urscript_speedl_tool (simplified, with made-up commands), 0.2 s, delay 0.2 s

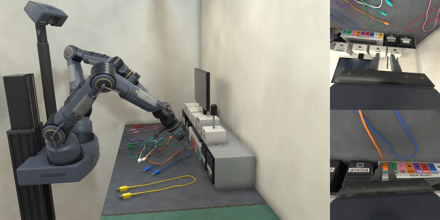R 90 454 1222, 51 85 15, -27 0 96, 15. L -120 229 1546, 70 71 5, -8 0 100, 30. Base. Camera 521, -1 22 98, 100 4 0

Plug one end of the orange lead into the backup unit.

right: speedl(in_tool([0.025, -0.136, 0.055, 0.15, 0.01, 0.29]), a=5)
right: rq_move(255)
left: speedl(in_tool([0.000, 0.000, 0.000, 0.00, 0.00, 0.00]), a=5)
left: rq_move(185)
set_base([0.000, 0.000, 0.00])
